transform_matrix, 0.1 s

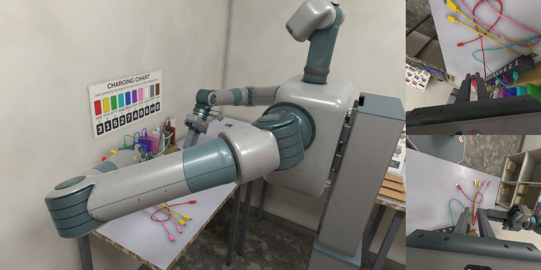R 479 -24 190, 0 56 -83, 0 83 56, 26. L 511 49 135, 1 -76 -65, 85 34 -40, 15. Base. Camera -48 805 733, 44 -80 -41, -86 -50 6
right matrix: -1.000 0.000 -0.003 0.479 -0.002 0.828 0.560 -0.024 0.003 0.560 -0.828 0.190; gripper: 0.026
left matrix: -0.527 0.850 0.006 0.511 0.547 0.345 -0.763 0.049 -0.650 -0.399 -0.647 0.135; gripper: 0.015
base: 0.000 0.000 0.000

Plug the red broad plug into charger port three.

right matrix: -1.000 0.000 0.000 0.496 0.000 0.827 0.562 -0.002 0.000 0.562 -0.827 0.171
left matrix: -0.319 0.948 0.003 0.524 0.542 0.184 -0.820 0.042 -0.778 -0.260 -0.573 0.137; gripper: 0.000
